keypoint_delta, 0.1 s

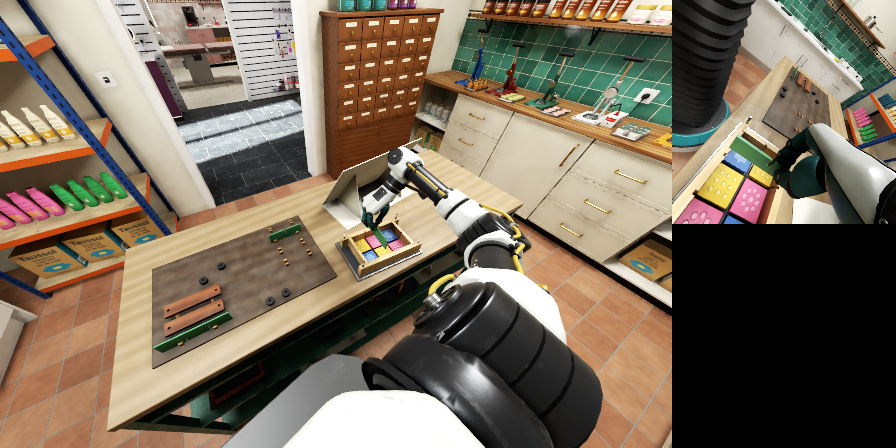R 128 556 530, -1 100 0, -90 -1 -43, 0, tips 15 38 124, 24 53 125, 7 53 125, -10 43 56, -22 41 51. Base. Head -40 46. Camera 693, 0 72 69, 100 0 0

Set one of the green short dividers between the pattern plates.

R498523500500501500500501500t501511496i499493497m499494497r500499500l501500500 B500500500
